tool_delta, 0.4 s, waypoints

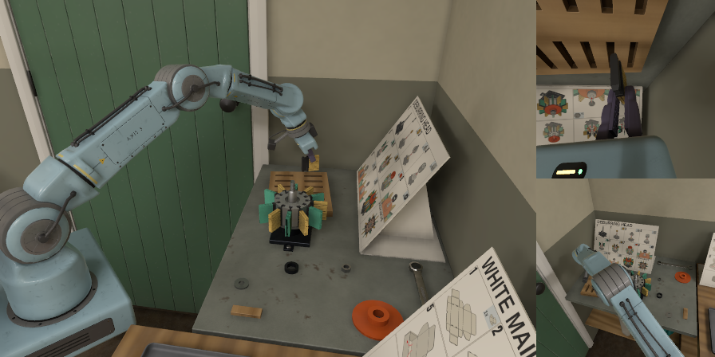R 121 510 1089, 40 91 9, -22 0 98, 9. Camera 606, -1 47 88, 100 1 0

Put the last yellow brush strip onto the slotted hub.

R532456459470501434491
